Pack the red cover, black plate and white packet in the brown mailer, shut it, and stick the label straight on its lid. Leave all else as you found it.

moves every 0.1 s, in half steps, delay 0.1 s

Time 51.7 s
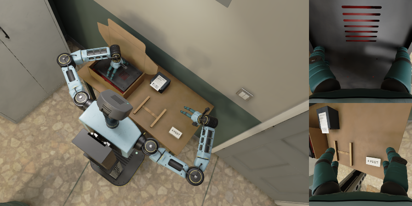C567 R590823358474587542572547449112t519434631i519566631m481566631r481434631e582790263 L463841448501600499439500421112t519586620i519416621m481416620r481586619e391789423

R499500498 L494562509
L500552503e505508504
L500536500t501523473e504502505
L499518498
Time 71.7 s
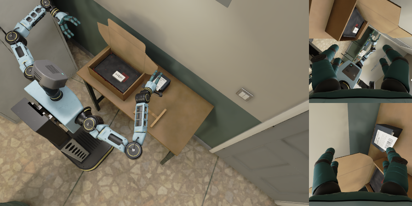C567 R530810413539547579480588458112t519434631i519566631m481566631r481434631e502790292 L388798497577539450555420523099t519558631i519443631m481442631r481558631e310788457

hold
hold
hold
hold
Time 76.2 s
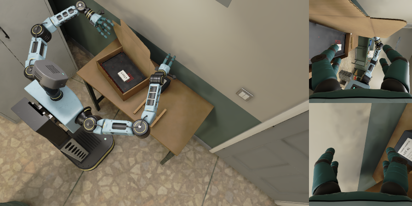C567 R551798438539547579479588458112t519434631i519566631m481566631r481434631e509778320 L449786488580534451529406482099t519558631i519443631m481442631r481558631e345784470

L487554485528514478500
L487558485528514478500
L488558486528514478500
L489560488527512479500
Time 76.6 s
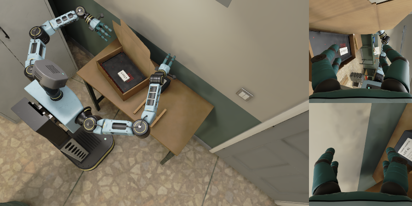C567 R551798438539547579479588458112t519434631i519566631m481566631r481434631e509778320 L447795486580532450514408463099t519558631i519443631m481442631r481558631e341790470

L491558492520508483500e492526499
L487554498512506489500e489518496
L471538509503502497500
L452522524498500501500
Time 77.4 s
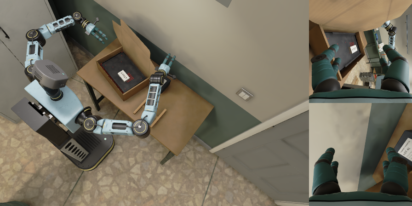C567 R551798438539547579479588458112t519434631i519566631m481566631r481434631e509778320 L437808490581530450504412453099t519558631i519443631m481442631r481558631e332795468

L445488537484452506500
L451486535483440507500
L455484534481434509500
L458482534481432509500
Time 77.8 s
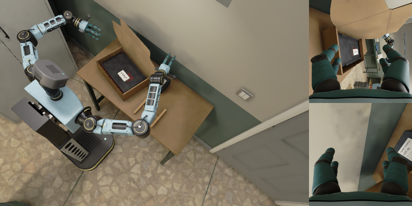C567 R551798438539547580479588458112t519434631i519566631m481566631r481434631e509778320 L427806497590530469518409463099t519558631i519443631m481442631r481558631e319794464

L461482534481430509500
L466484537481430509500
L478482548480430507500
L493480559480432507500
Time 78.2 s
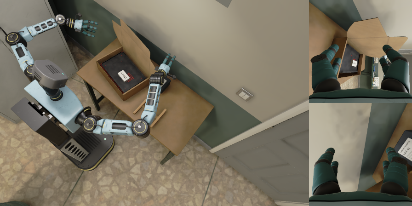C567 R551798438539547579479588458112t519434631i519566631m481566631r481434631e509778321 L421804505594534505534407485099t519558631i519443631m481442631r481558631e307791457

L515478578481432506500
L532476591483432507500
L547476605483430507500e589468553
L551474604483432507500
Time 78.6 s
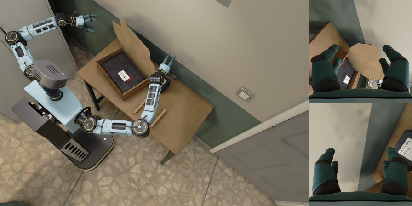C567 R551798438539547579480588458112t519434631i519566631m481566631r481434631e509778321 L421801518584540536539409511099t519558631i519443631m481442631r481558631e310789459

L537480576488450505500
hold
hold
hold
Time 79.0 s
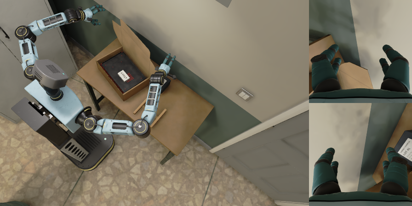C567 R551798438539547579479588458112t519434631i519566631m481566631r481434631e509778321 L428797532569546556536411530099t519558631i519443631m481442631r481558631e323785465

hold
R497500505 L507502499t500506500i500494500m500494500r500506500
R493500514 L517502498t500508500i500491500m500492500r500508500
R485500519 L524500495
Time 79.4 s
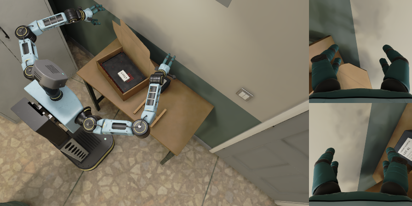C567 R550798438539547579479588458112t519434631i519566631m481566631r481434631e509778321 L428797533568546557535411530102t519560631i519441631m481441631r481559631e324784466

R478498517 L524500487i500496500r500504500
R473498505 L511498477
R468496491 L499496466
R466494479 L487494461
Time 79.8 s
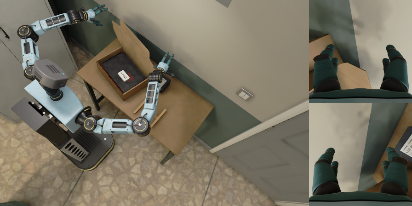C567 R548798441539547579479588458112t519434631i519566631m481566631r481434631e509778323 L432798531568547557536412530112t519566631i519434631m481434631r481566631e326784467

R461494473 L483494456
R457494469 L479494452
R451494468 L481494445
R445492471 L484494439
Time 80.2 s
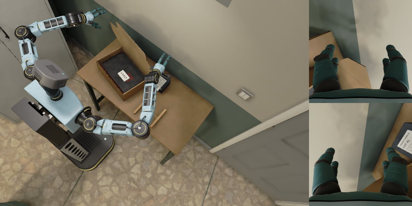C567 R542797438539547579480588458112t519434631i519566631m481566631r481434631e508779318 L430797524568546557536411530112t519566631i519434631m481434631r481566631e322785465

R441494475 L489494438
R439494479 L496494437
R437496486 L501496438
R435494493 L508496437
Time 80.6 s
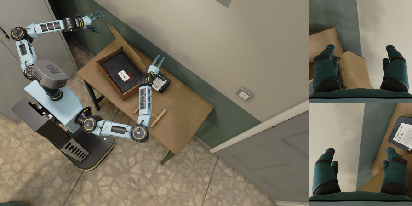C567 R532796433539547580480588458112t519434631i519566631m481566631r481434631e508780313 L428796514568546557535411530112t519566631i519434631m481434631r481566631e318785463

R435496499 L513496438
R437496504498500501500 L517496443498498501500e517490507
R444498509497500505500e502482520 L520498450494498502500e524484509
R461502510493504514500 L519502464486496505500
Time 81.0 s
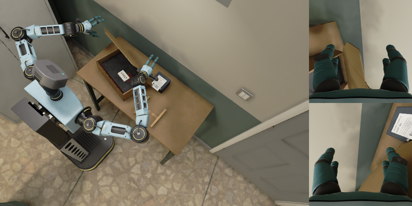C567 R522796433539547579480588458112t519434631i519566631m481565631r481434631e508779313 L430796504567547557536412530112t519566631i519434631m481434631r481566631e318785463

R477506510489508523500 L515508481476492505500
R489510509485512529500m500502499 L512510495468488506500
R495512510482514531500 L510512502464486508500
R499512508481514533500 L508512503463486509500
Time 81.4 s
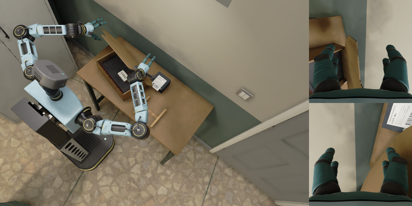C567 R517797435536555575468583454112t519434631i519566631m481565631r481434631e508776318 L433797499564555554536417542112t519566631i519434631m481434631r481566631e323782465

R499512508482514534500 L507512502463488509500
R499512508486508533500 L507512502466494506500
R498512510489502533500 L510512502466500503500
R499514511492492533500m500503499 L510514502466508498500
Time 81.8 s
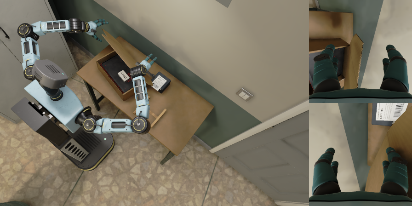C567 R517800436529569566449570449112t519434631i519566631m481565632r481434631e508773324 L435800500557569544537430562112t519566631i519434631m481434631r481566631e330780467

R498514513496484535500 L511514504466514495500
R498514513501480534500m500505498 L511514504467520492500
R498514513501480534500m500506498 L513514502467522489500
R496514514502478533500m500506497 L513514499467522489500
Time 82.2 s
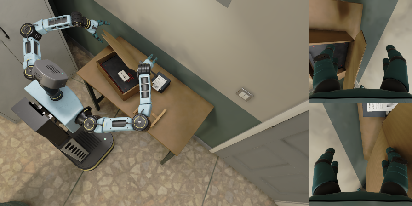C567 R517803439509576565440556443112t519434631i519566631m481563632r481434631e508775328 L437802500560576525540443572112t519566631i519434631m481434631r481566631e332781468

R493514517502478533500m500506497 L513514499470522489500
R489514521505476530500 L514512501471526488500
R487512522505474527500i500498501 L516512500474528488500
R488510516510472521500 L514510495481528487500
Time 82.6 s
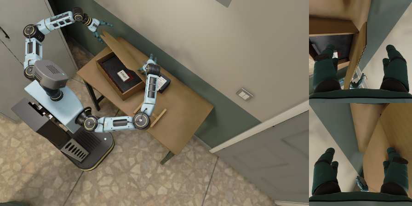C567 R516805441485575565439544435112t519434631i519567631m481566631r481434631e509778332 L441805499567574502548455575112t519566631i519434631m481434631r481566631e336784469

R485506510515472514500m500504499 L512506489490528485500
R483500502520472504500 L508498482501528480500
R479496497523472496500 L503496479510528478500
R476496491526474490500 L497496476517528477500
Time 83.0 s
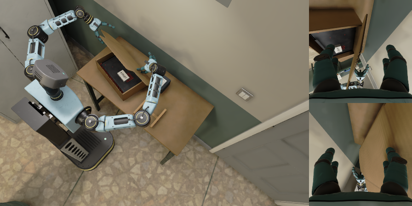C567 R513806444467568565446543428112t519434631i519566631m481566631r481434631e510783335 L443806498572568484557457570112t519566631i519434631m481434631r481566631e339788470

R474498488528476486500 L493498474519524476500
R470504478529480485500 L485504468521520476500
R470510468532484482500e502522445 L478510463524514473500
R467516460534488481500e499522429 L472514458526512472500
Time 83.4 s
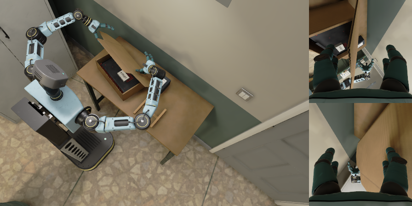C567 R509806443461560570460558429112t519434631i519566631m481565632r481434631e510786331 L443806494578559480559442556112t519566631i519434631m481434631r481566631e334792469

R466516458534490481500e495520425 L470514457526510472500
R466518458532488482500 L470516457526512472500
R469520461531486481500m500507497 L473518460526514475500
R470524465531482481500 L476522463526518475500
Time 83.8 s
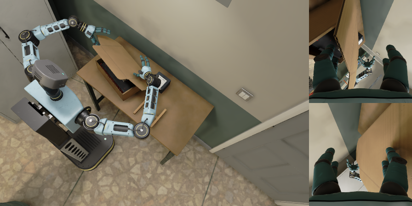C567 R504808437462549579472575440112t519434631i519566631m481563632r481434631e510790319 L438808487586549483551425541112t519566631i519434631m481434631r481566631e322795465

R471526467528480481500m500509496 L477524464524520476500
R471530470528478481500 L480526465526522478500
R474530470528478481500m500510495 L481530466526522478500
R474534470527478479500m500512495 L481530466527522479500
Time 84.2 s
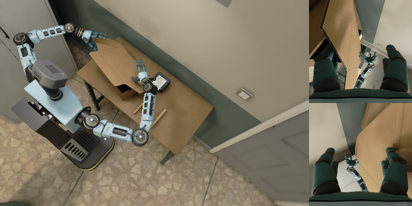C567 R499812432459539582487587453112t519434631i519566631m481562633r481434631e508794311 L434812481590539480543413524112t519566631i519434631m481434631r481566631e315798461

R475534471526478478500m500512495 L481532469528520481500
R476536473524478476500m500513494 L481532469530520482500
R478536474521480476500 L483532472528518483500
R486528481517486483500 L489524481521514487500
